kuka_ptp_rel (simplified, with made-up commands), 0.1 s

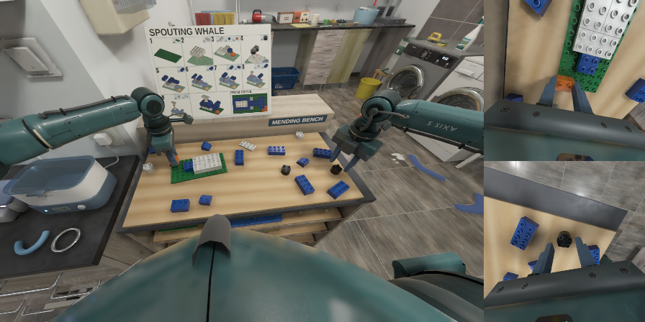R joints 87 75 -95 106 -93 82 -86, 416 -383 57, 1 0 -100, -88 -47 -1, 41. L joints 84 36 -91 86 86 -85 -32, 518 175 50, 0 0 -100, -99 -14 0, 30. Torso joints 397. Base. Head -7 48. Camera 107 -10 463, 66 -9 -74, -13 -99 0

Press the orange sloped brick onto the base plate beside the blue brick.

R: PTP_REL {A1 -0.36, A2 -0.08, A3 -0.14, A4 -0.13, A5 -0.21, A6 -0.44, A7 -0.01}
R: GRIP(38.2)
L: PTP_REL {A1 -0.23, A2 -0.04, A3 -0.07, A4 -0.08, A5 -0.16, A6 0.21, A7 -0.01}
L: GRIP(0.2)
